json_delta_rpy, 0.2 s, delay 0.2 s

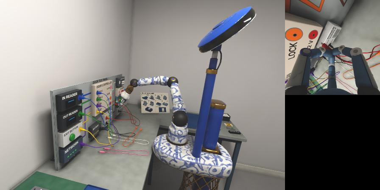R 600 -177 235, 53 2 -85, -85 1 -53, 0, tips 0 -8 130, 8 1 135, -8 2 134. Base. Camera 137 1055 663, 19 -95 -24, -97 -22 8

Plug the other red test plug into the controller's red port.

{"arm": {"position": {"x": 0.8, "y": 0.0, "z": 0.0}, "grip": 0.06, "thumb": {"thumb_x": 0.0, "thumb_y": -2.3, "thumb_z": 2.6}, "index": {"index_x": 3.1, "index_y": 1.8, "index_z": 4.7}, "middle": {"middle_x": -2.4, "middle_y": 1.0, "middle_z": 4.1}}}
